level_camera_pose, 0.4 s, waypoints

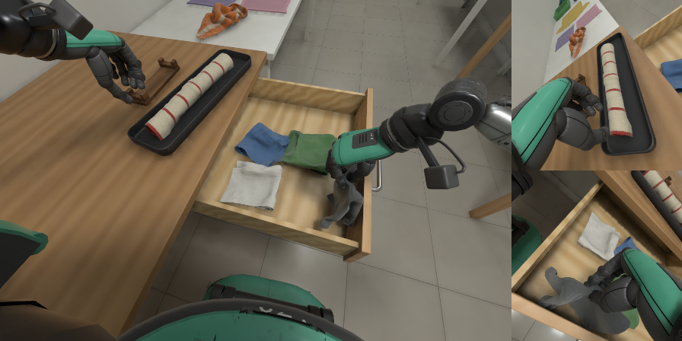R 179 392 223, 15 99 -4, -95 15 29, 0, tips 14 40 124, 27 48 125, 4 53 127, -13 47 122, -27 49 110. L -252 248 353, 2 100 8, -20 8 -98, 26, tips 15 -26 124, 21 -68 125, 4 -67 125, -13 -68 122, -28 -70 109. Base. Head 11 49. Camera 1258, -3 84 54, 100 3 0
R545598306515599496405515529000t500500500i500500500m500500500r500500500l500500500 L437562338502600508480508402026t500500500i500500500m500500500r500500500l500500500 B500500500 E500500

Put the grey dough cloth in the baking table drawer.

R544602306523597494406523526000t504524490i492488494m501489494 Lt500501500i500499500r500500501
